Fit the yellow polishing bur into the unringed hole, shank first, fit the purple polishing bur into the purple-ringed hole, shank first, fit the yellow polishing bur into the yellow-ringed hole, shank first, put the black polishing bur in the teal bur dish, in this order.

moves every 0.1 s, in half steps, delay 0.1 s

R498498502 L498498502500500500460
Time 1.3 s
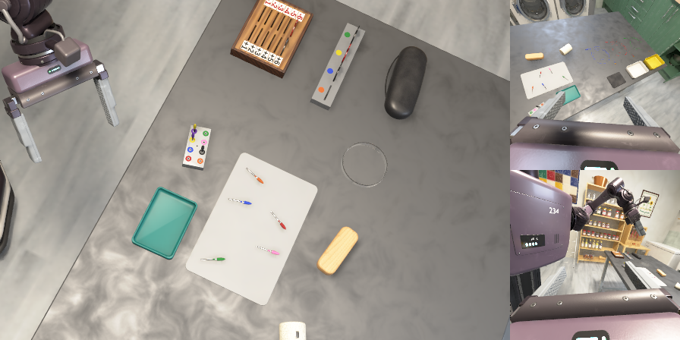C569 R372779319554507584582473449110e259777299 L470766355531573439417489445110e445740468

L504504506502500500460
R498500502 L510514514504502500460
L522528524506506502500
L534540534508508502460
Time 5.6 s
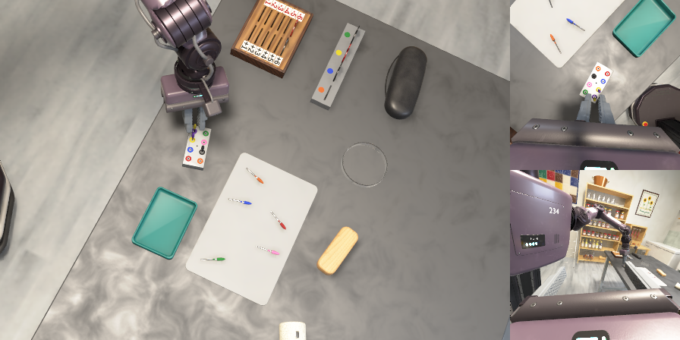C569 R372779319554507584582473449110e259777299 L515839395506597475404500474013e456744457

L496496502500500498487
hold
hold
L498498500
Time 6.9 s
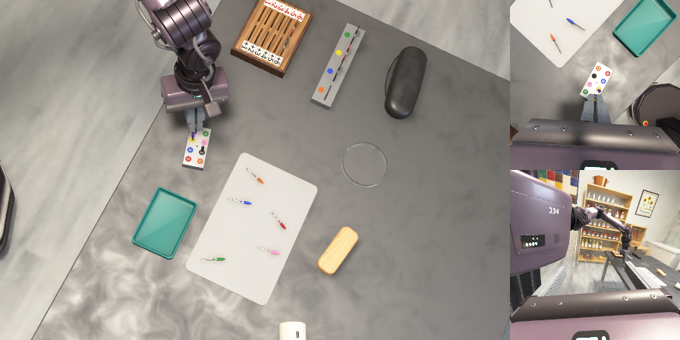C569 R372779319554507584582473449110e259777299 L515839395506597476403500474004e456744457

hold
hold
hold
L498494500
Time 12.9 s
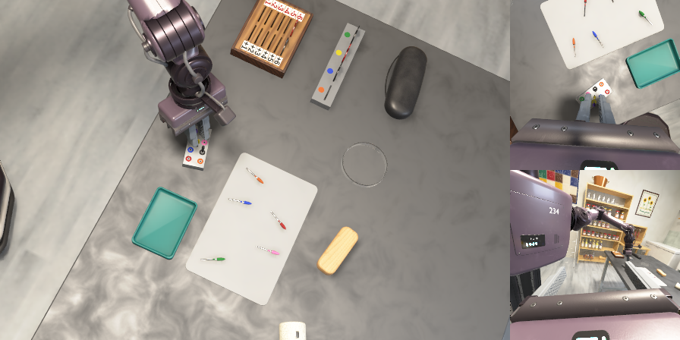C569 R372779319554507584582473449110e259777299 L516835388516597479421500438014e458746456

L488494516484526490500
L488506514484526490500
L492518508490516494500
L494528504
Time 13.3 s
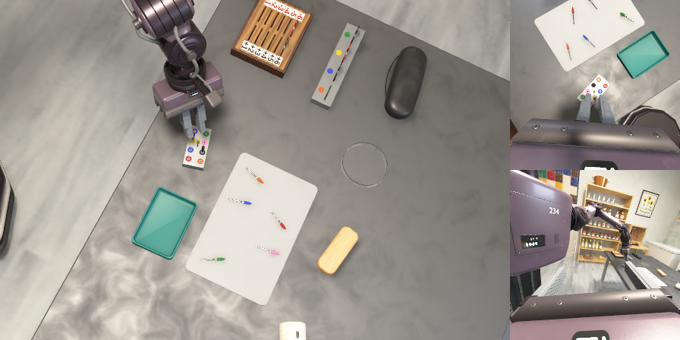C569 R372779320554507584582473449110e259777299 L514834390518593467411500454014e451740462

L498526500
L498516500
L496506502
L496500502
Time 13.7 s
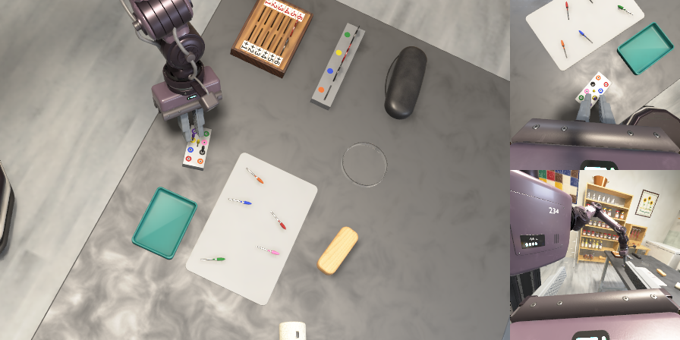C569 R372779319554507584582474449110e260777299 L514839391517592465410500456014e452741462

hold
hold
hold
hold
L498498500500500500486
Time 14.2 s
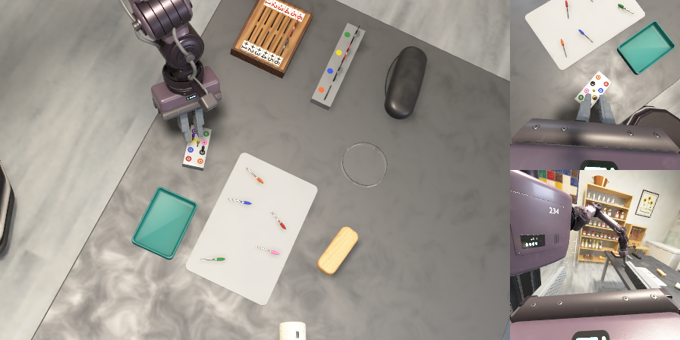C569 R372779319554507584582473449110e259777299 L514840391517592465410500455014e452741462

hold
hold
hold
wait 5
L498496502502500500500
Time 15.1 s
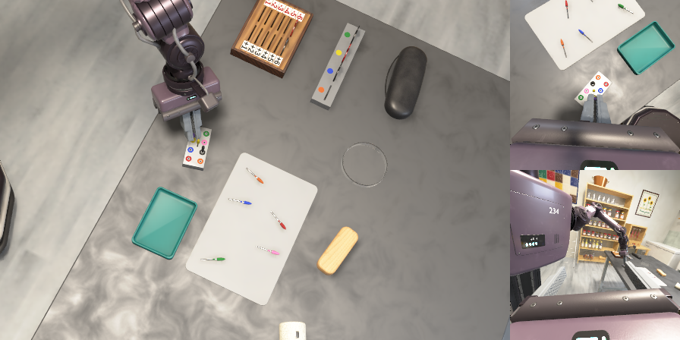C569 R372779319554507584582473449110e259777299 L514840391517592465410500455004e452741461

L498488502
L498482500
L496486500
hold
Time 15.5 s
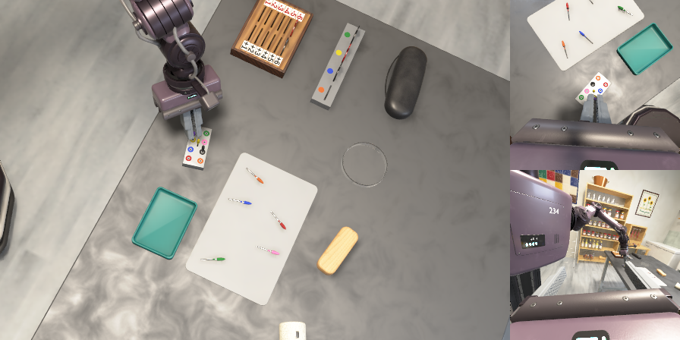C569 R372779319554507584582473449110e259777299 L514838391517592466410500455005e452741461

hold
hold
hold
hold
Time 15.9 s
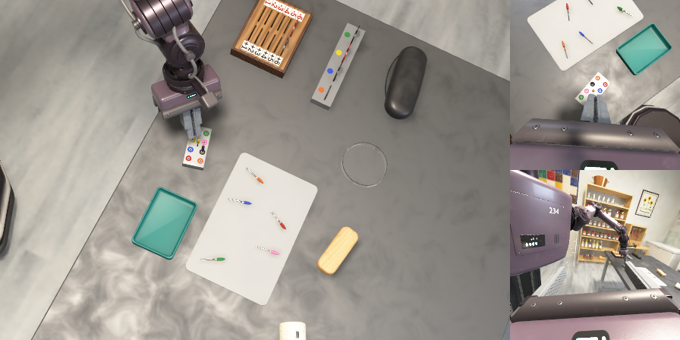C569 R372779319554507584582473449110e259777299 L514838391517592466410500455004e452741462

hold
hold
L498496500
L498492500
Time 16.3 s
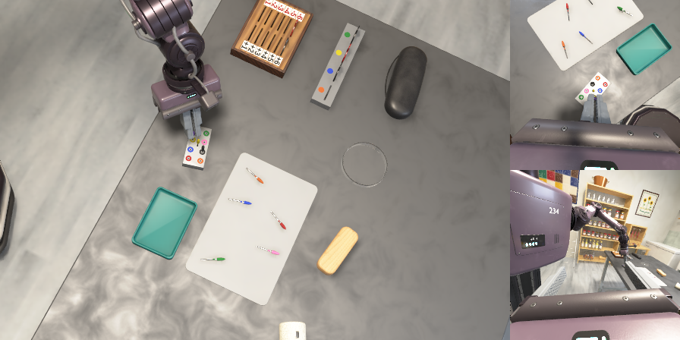C569 R372779319554507584582473449110e259777299 L514837391517592466410500455004e452741462

L498488502
L498484502
L498482502
L500482510
